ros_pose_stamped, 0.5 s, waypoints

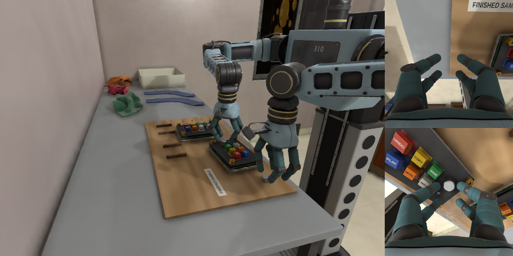R 389 -26 65, -5 -5 -100, 75 -66 0, 29, tips 18 -23 131, 19 22 131, -19 22 131, -19 -22 131. L 382 239 92, -1 0 -100, 0 -100 0, 28, tips 18 22 131, 19 -22 131, -19 -22 131, -19 22 131. Base. Camera 693 629 403, -25 -89 -39, -96 27 0
right_pose: {position: {x: 0.3891, y: -0.0262, z: 0.0653}, orientation: {x: 0.910, y: 0.414, z: -0.033, w: 0.014}}
right_gripper: {position: 0.0289}
right_thumb: {thumb_x: 0.0181, thumb_y: -0.0228, thumb_z: 0.1314}
right_index: {index_x: 0.0186, index_y: 0.0223, index_z: 0.1312}
right_middle: {middle_x: -0.0186, middle_y: 0.0218, middle_z: 0.1310}
right_ring: {ring_x: -0.0186, ring_y: -0.0219, ring_z: 0.1311}
left_pose: {position: {x: 0.3818, y: 0.2395, z: 0.0924}, orientation: {x: 1.000, y: 0.001, z: -0.003, w: 0.002}}
left_gripper: {position: 0.0282}
left_thumb: {thumb_x: 0.0184, thumb_y: 0.0224, thumb_z: 0.1313}
left_index: {index_x: 0.0186, index_y: -0.0220, index_z: 0.1310}
left_middle: {middle_x: -0.0186, middle_y: -0.0223, middle_z: 0.1312}
left_ring: {ring_x: -0.0186, ring_y: 0.0220, ring_z: 0.1313}
base: {forward: 0.0000, left: 0.0000, turn_left: 0.000}

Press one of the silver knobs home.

right_pose: {position: {x: 0.4069, y: -0.0437, z: 0.0710}, orientation: {x: 0.910, y: 0.414, z: -0.033, w: 0.014}}
right_gripper: {position: 0.0287}
right_thumb: {thumb_x: 0.0181, thumb_y: -0.0229, thumb_z: 0.1314}
right_index: {index_x: 0.0186, index_y: 0.0218, index_z: 0.1313}
right_middle: {middle_x: -0.0186, middle_y: 0.0216, middle_z: 0.1309}
right_ring: {ring_x: -0.0186, ring_y: -0.0218, ring_z: 0.1311}
left_pose: {position: {x: 0.3818, y: 0.2394, z: 0.0925}, orientation: {x: 1.000, y: 0.001, z: -0.003, w: 0.001}}
left_gripper: {position: 0.0283}
left_thumb: {thumb_x: 0.0184, thumb_y: 0.0227, thumb_z: 0.1312}
left_index: {index_x: 0.0186, index_y: -0.0220, index_z: 0.1309}
left_middle: {middle_x: -0.0186, middle_y: -0.0224, middle_z: 0.1312}
left_ring: {ring_x: -0.0186, ring_y: 0.0221, ring_z: 0.1312}
base: {forward: 0.0000, left: -0.0001, turn_left: 0.000}
